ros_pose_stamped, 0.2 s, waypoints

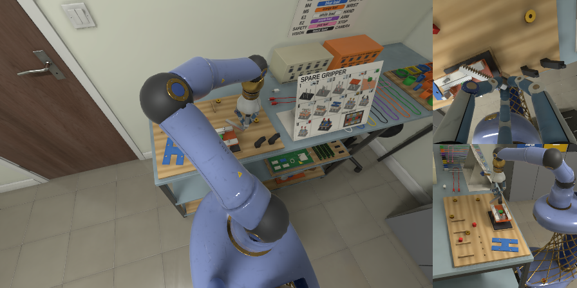R 438 -114 148, -1 -2 -100, -79 -62 3, 11, tips 0 -13 146, 11 7 147, -12 7 147. Base. Head -15 57. Camera 7 132 728, 52 -14 -84, -27 -96 0
pose: {position: {x: 0.4384, y: -0.1141, z: 0.1483}, orientation: {x: 0.899, y: -0.438, z: -0.001, w: 0.014}}
gripper: {position: 0.0113}
thumb: {thumb_x: 0.0000, thumb_y: -0.0130, thumb_z: 0.1463}
index: {index_x: 0.0112, index_y: 0.0075, index_z: 0.1474}
middle: {middle_x: -0.0125, middle_y: 0.0073, middle_z: 0.1470}
base: {forward: 0.0000, left: 0.0000, turn_left: 0.000}
head: {pan: -0.269, tilt: 0.999}

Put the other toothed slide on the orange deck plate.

pose: {position: {x: 0.4378, y: -0.0942, z: 0.1481}, orientation: {x: 0.958, y: -0.287, z: -0.003, w: 0.015}}
gripper: {position: 0.0000}
thumb: {thumb_x: 0.0000, thumb_y: -0.0024, thumb_z: 0.1413}
index: {index_x: -0.0038, index_y: -0.0025, index_z: 0.1382}
middle: {middle_x: 0.0023, middle_y: -0.0009, middle_z: 0.1380}
base: {forward: -0.0001, left: 0.0000, turn_left: 0.000}
